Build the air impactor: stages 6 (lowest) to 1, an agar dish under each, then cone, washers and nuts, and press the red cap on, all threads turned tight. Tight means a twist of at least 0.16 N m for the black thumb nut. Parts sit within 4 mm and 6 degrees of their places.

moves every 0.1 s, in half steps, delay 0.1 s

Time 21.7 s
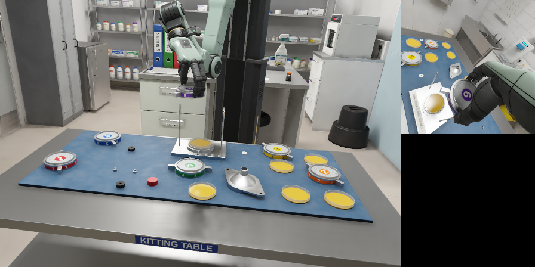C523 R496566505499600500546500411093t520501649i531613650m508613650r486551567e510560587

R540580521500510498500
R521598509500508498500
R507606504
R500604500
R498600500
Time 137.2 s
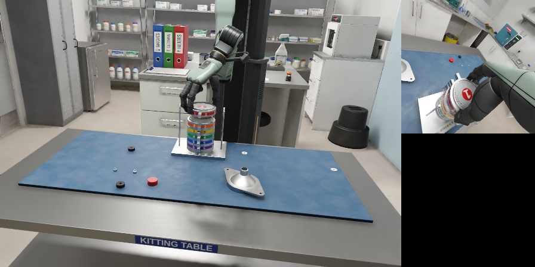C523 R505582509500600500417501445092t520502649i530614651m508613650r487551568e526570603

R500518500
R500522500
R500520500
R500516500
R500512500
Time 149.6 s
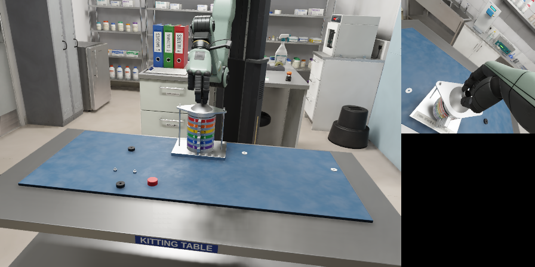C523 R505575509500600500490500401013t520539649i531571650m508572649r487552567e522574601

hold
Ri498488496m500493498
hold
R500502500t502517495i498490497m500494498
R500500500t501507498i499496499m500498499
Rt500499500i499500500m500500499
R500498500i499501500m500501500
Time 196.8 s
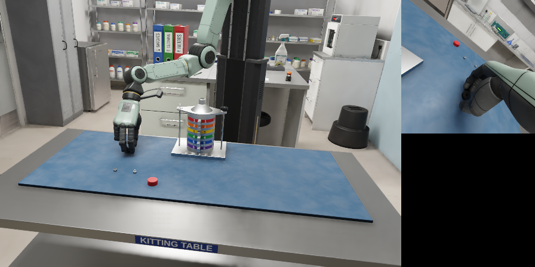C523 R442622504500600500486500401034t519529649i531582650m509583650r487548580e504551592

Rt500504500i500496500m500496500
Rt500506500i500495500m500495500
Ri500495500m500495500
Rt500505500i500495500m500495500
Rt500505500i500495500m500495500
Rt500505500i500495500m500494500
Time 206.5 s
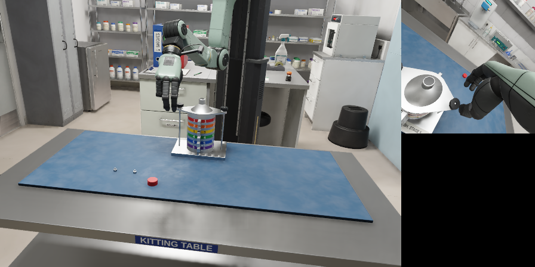C523 R479579503500600500488500401049t517521649i531589650m508589650r487548580e519554602

R532500521t503500500
R541500506t504501500
R537500484t504503500
R525500467t503504499
R504502460t502505499
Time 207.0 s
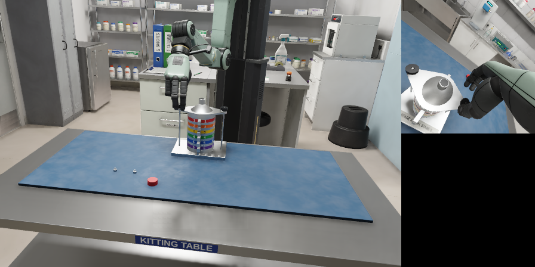C523 R487579506500600500488500401051t520519649i531589650m508589650r487548580e523555606

R482502463t500506499
R469500477
R459500494t496503500
R461500516t495500500
R473500534t496498500
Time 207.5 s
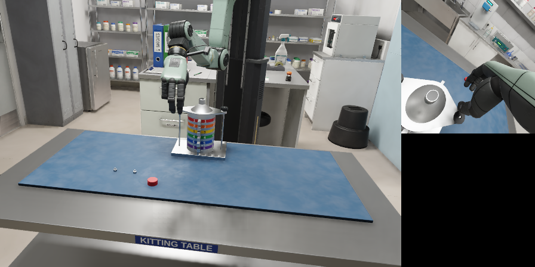C523 R483579498500600500488500401043t523527648i531589650m508589650r487548580e519554599

R487500532t496495501
R498500517t498494501
R501500506t500495501
Rt501496500
hold
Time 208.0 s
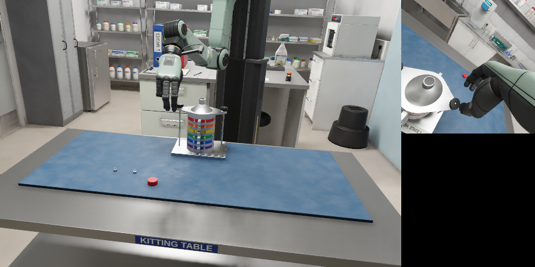C523 R479579503500600500488500401046t517524649i531589650m508589650r487548580e519554602

R505500511
R515496535t502498500
R532496535
R550496512t502501500
R549500481t500502500
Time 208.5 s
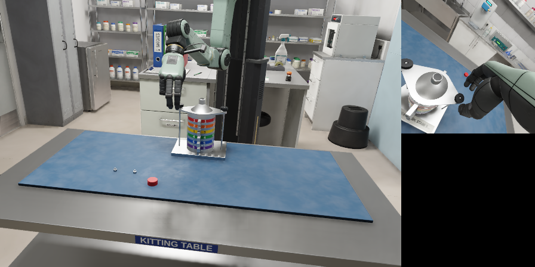C523 R483579509500600500488500401049t519521649i531589650m508589650r487548580e523555607

R532502455
R505502447t500502500
R475504459
R457504478
R454500497
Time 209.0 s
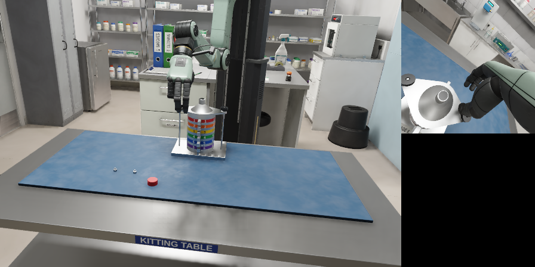C523 R488579499500600500488500401047t522523649i531589650m508589650r487548580e521554602

R461500516t496498500
R475500533
R486502534t496494501
Rt498493501
R501502506t500494501
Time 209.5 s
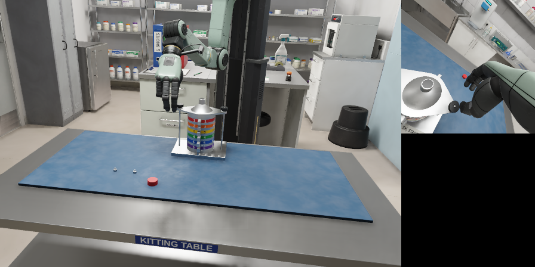C523 R479579503500600500488500401043t518526648i531589650m508589650r487548580e519554601

Rt501499500
Rt502500500
hold
R500498502500496500500t502503500i500498500m500499500
R501498504500478500500t502506500i500495500m500495500
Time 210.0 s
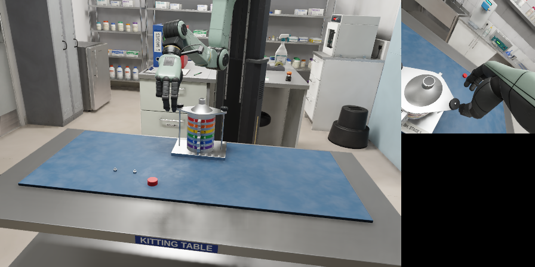C523 R479580503500600500488500401048t518522649i531589650m508589650r487548580e519554602

R501498506500460500500i500495500
R505498505500452500500t501505500i500494500m500495500
R510498506500452500500t500505500m500496500
R513500509500450500500t500503500i500498500m500499500
R511500510500450500500t500507498i499496499m500497499r500501498
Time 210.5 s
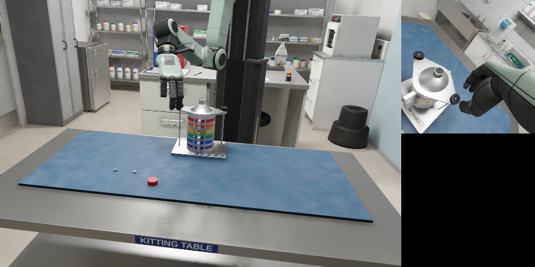C523 R481579505499600500523500403034t519529649i531582650m508583650r487548580e516554598

R511502510501452498500t500501500i500499500m500501500r500501500
R509502512501452498500m500499500r500500501
R508502515502450500500
R508502515500450500500i500501500
R508502516500452500500
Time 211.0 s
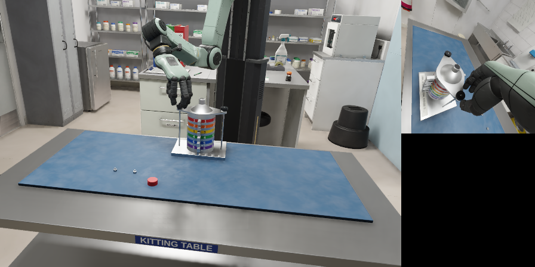C523 R484579508500600500566500425030t519532649i531580650m508581649r487548580e509552591

R506502517502456500500
R502500510502472500500
hold
hold
R500500500
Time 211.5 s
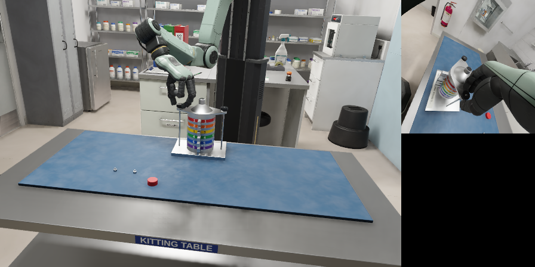C523 R485580511500600500586500449030t519531649i531581650m508581649r487548580e506550587

Rt500503500i500498500m500499501
R500502498t500506500i500495500m500496501
R497502497m500495500
R498502499t500505500i500495500m500494500
R500502500t500500499i500495500m500494500
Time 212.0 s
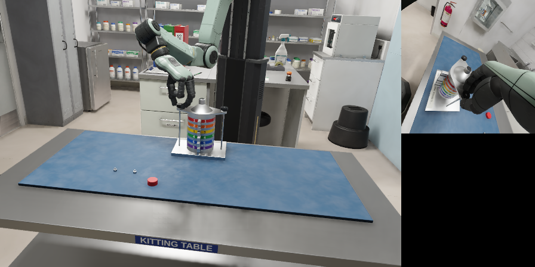C523 R485580511500600500586500449022t519536649i531577650m508578650r487548580e506550587

R500504500i500499500m500495500
R500504500500502500500t500502499i500498499m500499499
R498502500500518500500t501516496i499493497m500495497r500500498
R498502500500540500500t503529491i498487496m499489495r500500496
R500502502500564500500t504536485i497482493m499484492
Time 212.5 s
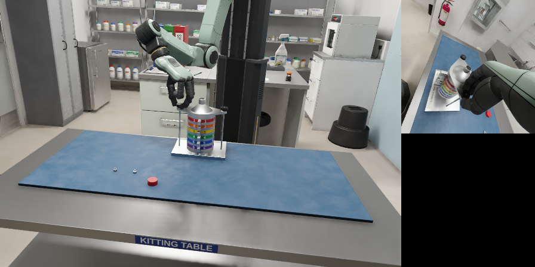C523 R485581511500600500583500444018t519537648i531575650m508573650r487548580e507550588

R500500502500580500500t505535486r500500496
R502500501498584500500i496481493r500500497
R502500500498584500500t506533486r500500497
R502500500498578500500t507533486m499486494r500500497
R502500500499572502500
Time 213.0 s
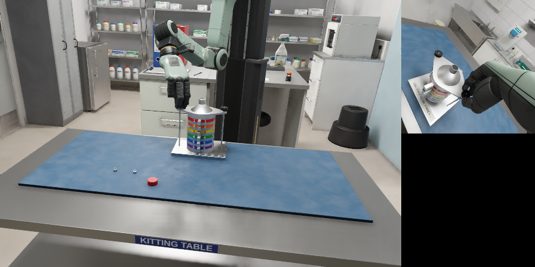C523 R485581511501600500525500403014t517540648i532574649m508571649r487548574e519555603

R502500500500568502500r500501497
R501500498500566500500
R500500498498564500500r500501497
R500500500499562502500
R501500498500562502500t508534486r500501498
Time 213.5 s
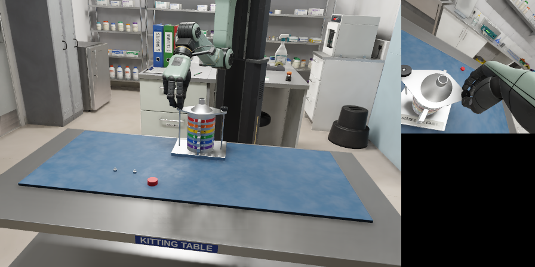C523 R485581512501600500461500408013t518540648i532574650m507571649r487549570e526555613

R500500498500562500500
R500500498500564500500
R501500498500566500500i496481493r499502499
R500500498502570500500
R500500498502578500500
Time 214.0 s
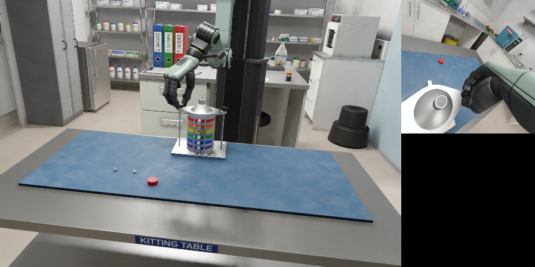C523 R485581512500600499415500447013t518540648i532574650m507571649r487551568e526555610

R500500498502582500500
R500500498502572500500
R500500498502554500500
R498500499502532500500
hold
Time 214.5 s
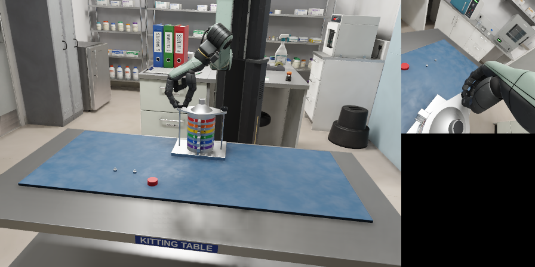C523 R486581511500600499401500510013t518540648i532574650m507571649r486552567e524553594

R498500500502502500500
hold
Rt508529489i497483494m500489495
R498498500t504513496i498493498m500495498
Rt500499500i500501500m500501500
R498498500
R498496500i500501500
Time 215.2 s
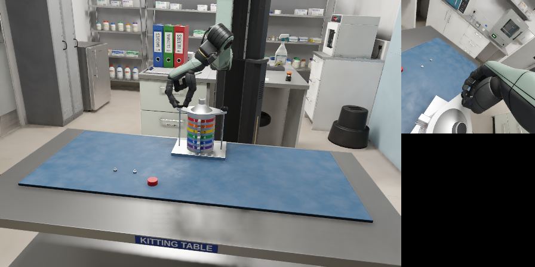C523 R486581511499600499401499515015t517539648i532575650m507572649r486552567e524553592

Rt501500500i500501500m500501500
R500496500t501499500i500502500m500502500
R500498498500482500500t501495500i500506500m500507500r500499502
R500500498500460500500t502494500i499506500m501507500r500499506
R500500500500440500500t502496500i499503500
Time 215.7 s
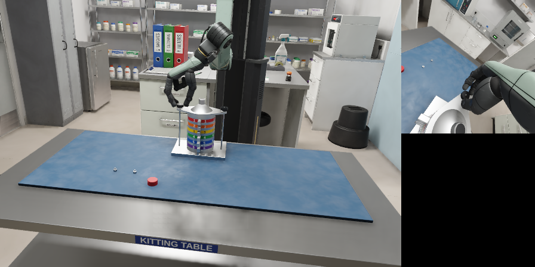C523 R485580511500600500400500510022t517535648i532578650m507575649r486552567e524553593

R500500502500426500500r500499506
R500500502500422500500r501499506
R500500502500426500500r501498505
R500500500498430500500r501498504
R500502500498432499500
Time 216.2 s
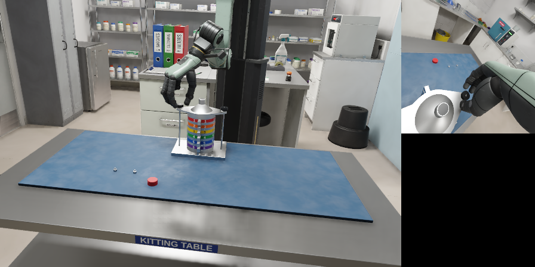C523 R485580511500600501415500447030t519531648i531581650m508580649r487550577e525555608

R499500502500434498500
R499500502500438500500r500500501
R500500500498438500500
R500500500498438499500
R498500500500438498500
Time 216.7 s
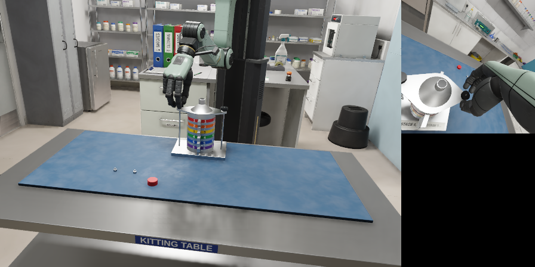C523 R485580511499600500463500407030t519531648i531581650m508580649r487548580e526555613

R498502500500436500500
R498500500500432500500
R498500500502428500500
R498500499502424500500
R500500498502416500500
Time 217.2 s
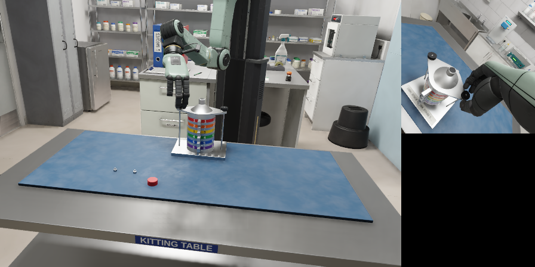C523 R485580511499600500526500403030t519531648i531581650m508580649r487548580e520555604

R498500499502412500500
R498500499501422498500
R500500500501440498500
R502500501502468500500
R500500500502490500500
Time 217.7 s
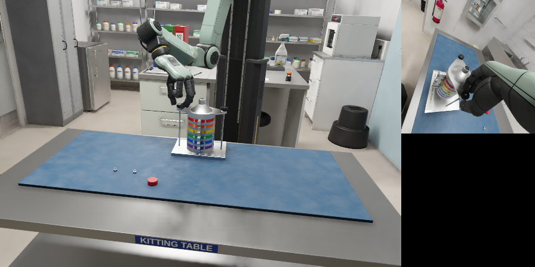C523 R485580511500600499583499445030t519531648i531581650m508580649r487548580e507550588

hold
R500498500
Rt500501500i500499500m500499500
R500502498t500504500i500495500m500496500
Rt500505500
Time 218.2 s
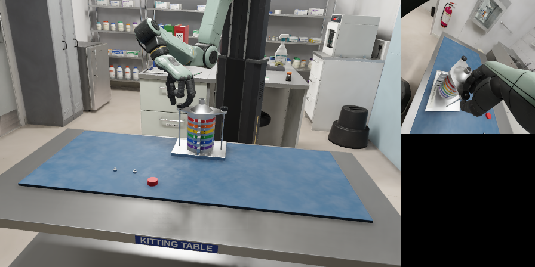C523 R485580511500600500586500449030t519531648i531581650m508580649r487548580e506550587

R500502500i500495500m500496500
R500502500t500504500i500495500m500496500
Rt500503500i500495500m500496500
R498502500500502502500t500499500i499500500m500496500
R498502500500516502500t501505499i499496499m500498499
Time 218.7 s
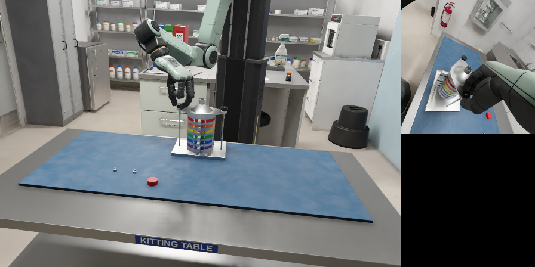C523 R485580511500600500586500449019t519536649i531575650m508574650r487548580e506550587

R498502500500534500500t502518494i498490496m500493496r500500497
R499502502500556500500t504531489i498483494m500487494r500500496
R499502502500574500500t505534486i497481493m499485493
R500500502498582500500i496481493r500500496
R500500502499584502500m499485493
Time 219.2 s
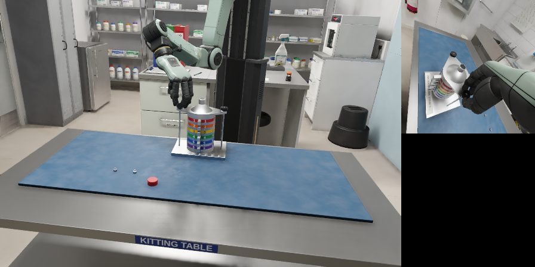C523 R485581511500600501558500419014t517540648i532574650m508573649r487548576e512553596

R500500500499580502500t508530488m500486494r500500497
R500500500498574500500t508526490i497483494m500488495r500500497
R498500500500564500500t507522492i497485495m500490496r500501497
R498500500500552500500r500501497
R500500500500532500500r500501497
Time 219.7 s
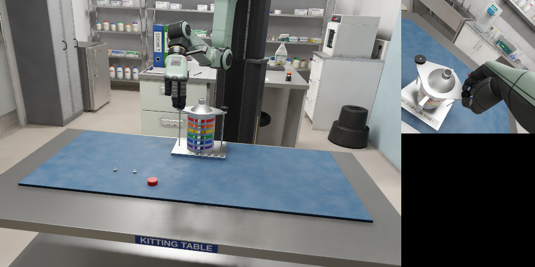C523 R485581512500600500490500401014t517540648i532574650m507572649r487549571e524555610

R500500500500512502500t507524492
Rt507528490i496483494m500488495r499501498
Rt507531488i496481493m500486494r499502499
Rt507533486i496480492m499486493
R498500500500514500500
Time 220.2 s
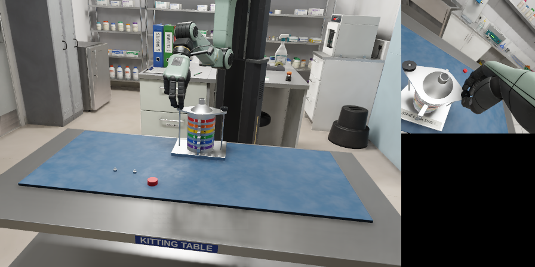C523 R485581512500600500476500403015t518539648i531574650m508572649r486551568e526555612

R500500500500532500500t507533486
R500500500500542500500
R498500500500546500500
R498500500500534500500
R498500500500516500500
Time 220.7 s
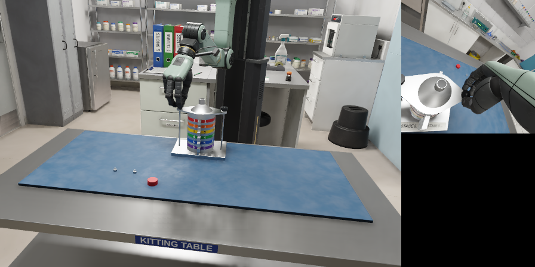C523 R485581512500600500449500414014t518540648i531574650m507571648r486552568e527555614

hold
hold
hold
R498500500500520502500
R498500500500538500500
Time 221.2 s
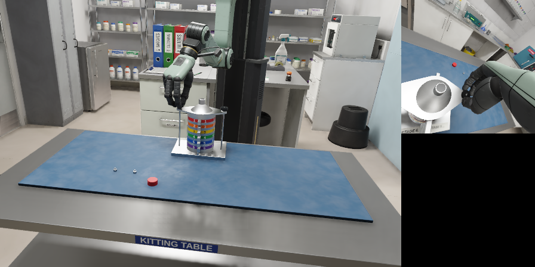C523 R485581512500600500442500419014t517540648i531574650m507571648r486552568e527555614

R498500500500544500500t510533486i496480492m500487494
R499500502500544500500
R500500500500528500500t513533486
Ri496479492m500490495
hold
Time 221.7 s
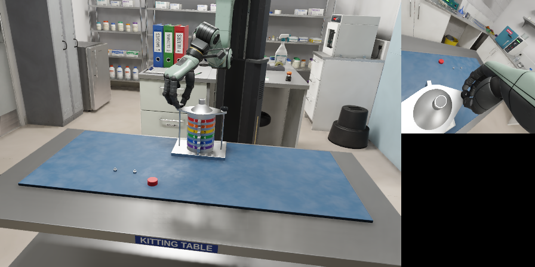C523 R485581512500600499419499441012t514541647i532574650m507569648r486552568e526555612

Rt515532487
Rt514529489i495481493m500491496
Rt507514496i498491497m500496498
R500498500t499500500i501500500m500501500
Ri501500500
R500496500t500499500i499501500
R500492500i499501500m500500499
R500486500t501499500i499502500m500501500
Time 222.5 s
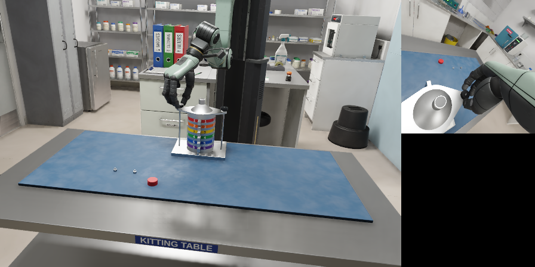C523 R485580512500600499419500441016t513538648i533576650m507571648r486552568e526555611

R500478500502490500500t502494499i500505499m500506500r500499502
R502470500502476500500t503492500i499507499m501509501r500498506
R508462498500458500500t504493501i499505500m501508502r501497508
R518454498500440500500m501505501r501498508
R532462498500432500500t503499501m501503501r500499506
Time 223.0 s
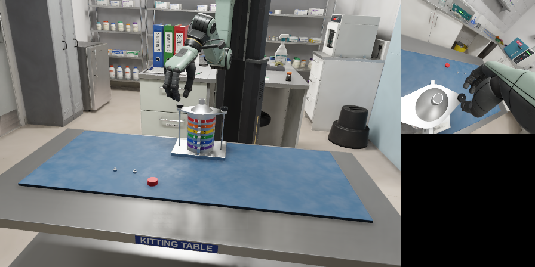C523 R486572511500600500436500423031t517531648i531582650m507580649r487549574e525555610

R548478496500430500500
R556492494500428500500r500500502
R560498491500428498500
R560500491501428498500
R560502491501428498500
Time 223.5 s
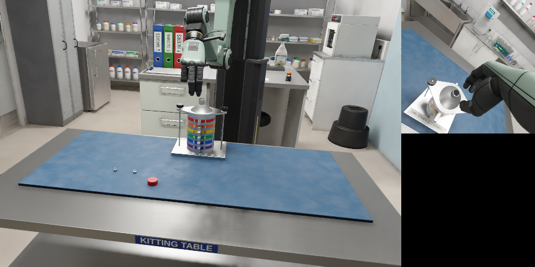C523 R500567510499600500499500400033t519530649i531582650m508582650r487548579e524555609

R560502491501428498500
R560502493501428498500
R560502493501428498500
R560506491501428498500
R550520494501428498500
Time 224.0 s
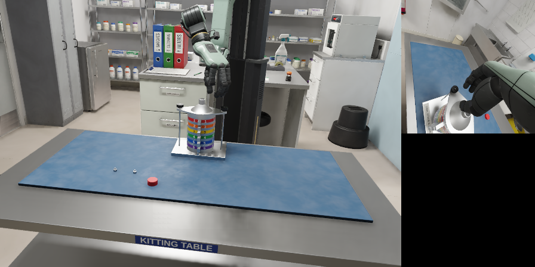C523 R517568508499600500563501422033t519530649i531582650m508582650r487548579e521554599

R538538495501428498500
R522544497501438498500
R510540499501450498500
R502532501500462498500
R500524500500474500500
